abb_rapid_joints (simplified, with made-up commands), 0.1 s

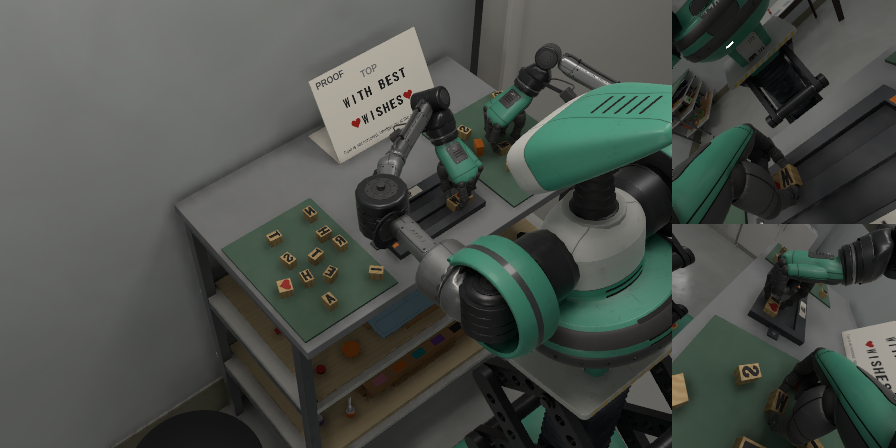R joints 41 55 -24 99 93 -85 -54, 479 -251 880, -1 0 -100, 18 98 0, 13, tips 15 26 124, 15 64 125, 7 44 69, -10 40 62, -21 40 56. L joints 93 2 -91 63 117 -104 -117, 424 -55 881, 0 0 -100, 100 -2 0, 12, tips 15 -29 124, 15 -66 125, 7 -45 63, -10 -43 55, -22 -42 51. Torso joints 218. Base. Camera -522 901 2315, 55 -38 -75, -61 -79 -5
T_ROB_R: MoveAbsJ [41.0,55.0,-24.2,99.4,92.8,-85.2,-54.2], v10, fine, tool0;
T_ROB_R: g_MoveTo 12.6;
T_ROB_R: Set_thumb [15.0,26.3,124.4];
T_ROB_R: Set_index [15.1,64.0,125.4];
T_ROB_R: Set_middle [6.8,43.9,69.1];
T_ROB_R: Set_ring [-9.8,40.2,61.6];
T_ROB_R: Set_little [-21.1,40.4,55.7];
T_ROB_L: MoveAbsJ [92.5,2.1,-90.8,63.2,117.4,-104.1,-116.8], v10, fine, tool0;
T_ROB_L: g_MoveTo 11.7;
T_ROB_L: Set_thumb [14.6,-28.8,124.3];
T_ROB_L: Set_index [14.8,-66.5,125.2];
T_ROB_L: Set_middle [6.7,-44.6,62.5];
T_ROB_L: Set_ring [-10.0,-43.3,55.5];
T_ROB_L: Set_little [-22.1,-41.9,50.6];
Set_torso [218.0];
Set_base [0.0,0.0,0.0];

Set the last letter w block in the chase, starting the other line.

T_ROB_R: MoveAbsJ [41.1,55.1,-24.1,99.7,93.0,-85.3,-53.9], v20, fine, tool0;
T_ROB_R: g_MoveTo 0.0;
T_ROB_R: Set_thumb [16.1,41.8,120.5];
T_ROB_R: Set_index [17.4,50.6,121.4];
T_ROB_R: Set_middle [6.8,43.8,67.9];
T_ROB_R: Set_ring [-9.8,40.2,59.5];
T_ROB_R: Set_little [-21.0,40.4,54.2];
T_ROB_L: g_MoveTo 0.0;
T_ROB_L: Set_thumb [14.6,-35.8,122.3];
T_ROB_L: Set_index [15.8,-59.5,123.2];
T_ROB_L: Set_middle [6.7,-44.6,62.4];
T_ROB_L: Set_ring [-10.3,-42.6,55.7];
T_ROB_L: Set_little [-21.8,-41.9,50.5];
